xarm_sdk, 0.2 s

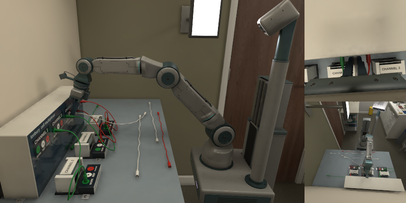R 744 43 166, 33 2 -94, 8 -100 0, 11. Base. Camera 344 945 530, 4 -95 -32, -100 -5 2
arm.set_servo_cartesian([743.8, 42.9, 165.6, 179.9, -19.4, 4.6])
arm.set_gripper_position(84)
base.move(0.0, 0.0, 0.0)

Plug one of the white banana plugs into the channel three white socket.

arm.set_servo_cartesian([755.3, 44.1, 164.5, 179.8, -20.2, 4.6])
arm.set_gripper_position(2)
base.move(0.1, 0.0, 0.0)
